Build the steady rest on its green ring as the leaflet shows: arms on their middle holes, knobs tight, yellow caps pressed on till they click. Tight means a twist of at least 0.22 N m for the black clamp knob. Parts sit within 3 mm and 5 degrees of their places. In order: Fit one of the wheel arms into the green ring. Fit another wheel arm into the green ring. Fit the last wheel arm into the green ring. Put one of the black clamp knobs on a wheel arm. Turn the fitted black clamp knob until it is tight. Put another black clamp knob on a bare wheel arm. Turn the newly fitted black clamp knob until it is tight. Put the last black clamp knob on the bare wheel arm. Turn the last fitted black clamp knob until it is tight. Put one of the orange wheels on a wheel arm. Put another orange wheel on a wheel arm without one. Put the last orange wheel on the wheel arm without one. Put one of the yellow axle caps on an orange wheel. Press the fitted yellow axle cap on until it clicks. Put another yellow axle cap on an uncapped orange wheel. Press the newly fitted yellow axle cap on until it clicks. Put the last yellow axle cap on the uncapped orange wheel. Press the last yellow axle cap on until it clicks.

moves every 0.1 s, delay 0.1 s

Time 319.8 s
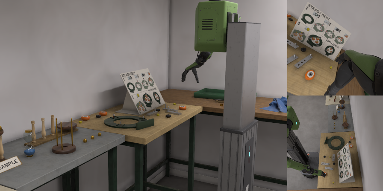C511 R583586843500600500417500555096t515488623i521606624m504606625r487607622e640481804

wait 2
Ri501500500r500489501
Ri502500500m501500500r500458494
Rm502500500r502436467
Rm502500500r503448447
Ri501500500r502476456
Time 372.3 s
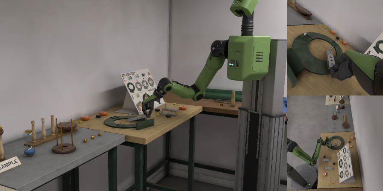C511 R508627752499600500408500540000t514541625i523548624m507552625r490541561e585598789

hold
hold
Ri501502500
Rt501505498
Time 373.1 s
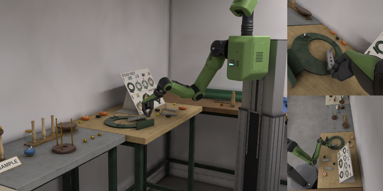C511 R507626752500600500408500540000t514541624i523548624m507552625r490541561e585598789

R498507500
hold
hold
Rt500505498i501503501
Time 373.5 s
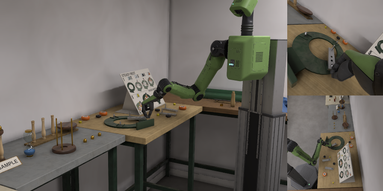C511 R507628752500600500408500539000t514541624i523548624m507552625r490541561e585598789

hold
R500499500
R503493500500502500500
R504485500500504499500
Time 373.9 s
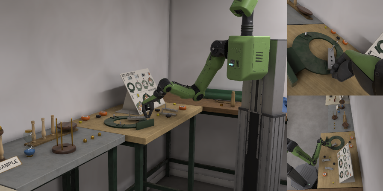C511 R507627752500600500408500540000t514542624i524549624m507552625r490541561e586598789

R504477500500506499500
R503474500500506500500
R503478500500505500500
R502486500500503500500i499499500
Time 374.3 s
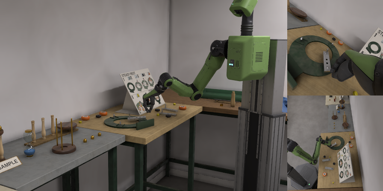C511 R509618751500600500412500547000t514542624i524551625m507552625r490541561e582597788

R501494500
Rt500504499
R500500500
Ri500498499
B502500500
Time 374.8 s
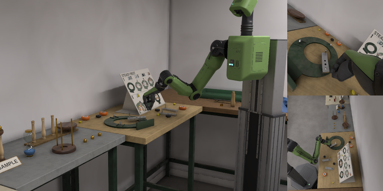C511 R509615752500600500413500549000t514542624i524551625m507552625r490541561e580596788

B510500501
Ri499499500 B521500502
B532500502
B542500503
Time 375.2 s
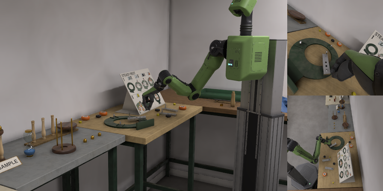C511 R506615749499600500412500548000t514542624i524550625m507552625r490541561e577596785

B551500504
B558500505
B563500505
B565500505
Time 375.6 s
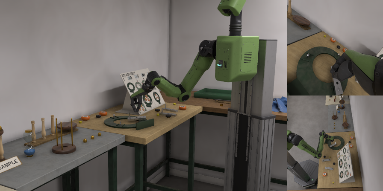C511 R487615737499600500412500547000t514542624i523550625m507552625r490541561e558596774

B565500506
B563501506
B560501505
B554500503
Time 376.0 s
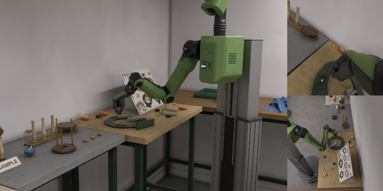C511 R463616719500600500411500546000t514542624i523550625m507552625r490541561e533596757

Rt500505499 B545500502
B535500503
R502498502500501500500 B525500502
B514500501
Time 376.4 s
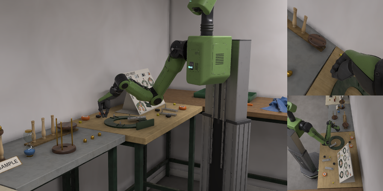C511 R445616706500600500411500545000t514543624i523550625m507552625r490541561e516596746

B504500502
B499500506
B499500508
hold
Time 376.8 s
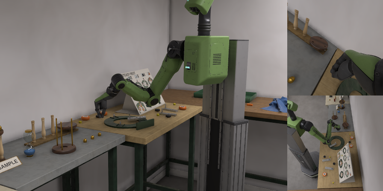C511 R443615704500600500411500545000t514543624i524550625m507552625r490541561e512596743

R499501498
hold
hold
hold
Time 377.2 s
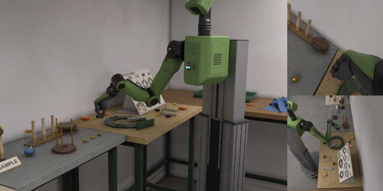C511 R443616702500600500410500544000t514543624i524550625m507552625r490541561e511596742

hold
hold
hold
R500496500e500496500
